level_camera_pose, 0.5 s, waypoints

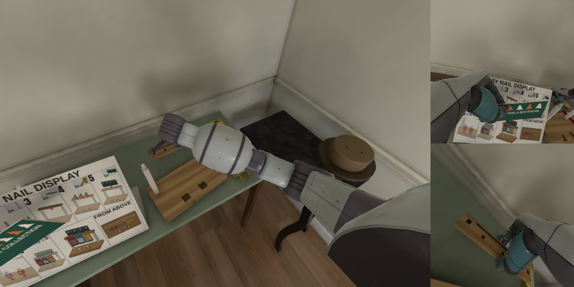R -160 645 553, 23 96 17, -50 -4 86, 15, tips 21 34 153, 23 85 154, 9 54 85. L -492 451 83, 56 68 48, 65 -1 -76, 0, tips 22 -51 153, 25 -69 154, 9 -56 79. Base. Camera 1510, 0 76 65, 100 0 0
R460661388523596517450496586015t500500500i500500500m500500500 L377613271556568548565499424000t500500500i500500500m500500500 B500500500

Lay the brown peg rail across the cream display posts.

R461631376522596518446497584000t501510498i501491498m500500494 Lt501489496i501509497m500501500
